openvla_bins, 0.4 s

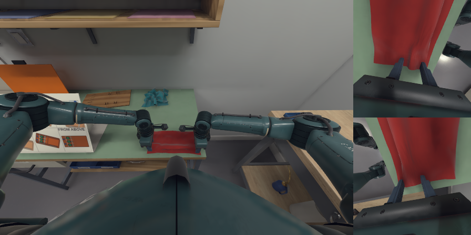R 107 153 618, -1 67 74, 0 -74 67, 43. L -138 144 625, -1 66 75, 0 75 -66, 43. Base. Head 0 48. Camera 577, 0 -67 -74

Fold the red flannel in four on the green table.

130 129 127 128 128 128 115 126 130 127 128 128 128 116 128 128 128 128 128
